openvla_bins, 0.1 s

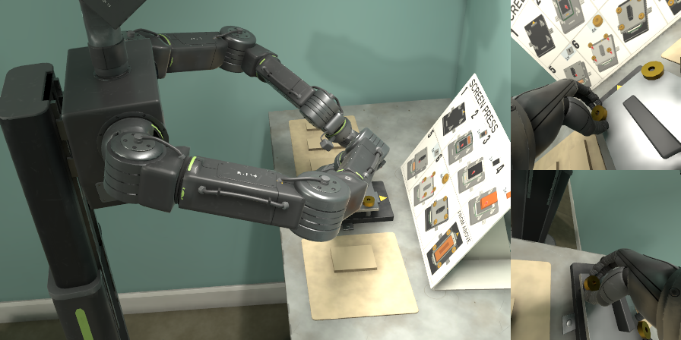R 157 75 1468, 7 81 59, -79 -32 53, 26, tips 12 19 104, 20 58 105, 5 58 105, -8 34 56, -18 33 50. L 253 5 1554, 7 80 59, -100 7 2, 27, tips 13 -19 105, 20 -58 105, 5 -58 106, -8 -34 55, -18 -33 50. Base. Camera 992, -7 -81 -59

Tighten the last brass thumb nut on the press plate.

128 128 128 128 128 128 24 128 127 128 128 126 128 128 126 128 128 128 128 128 128 128 128 128 128 128 128 128 24 128 129 128 128 130 128 128 130 128 128 128 128 128 128 128 128 128 128
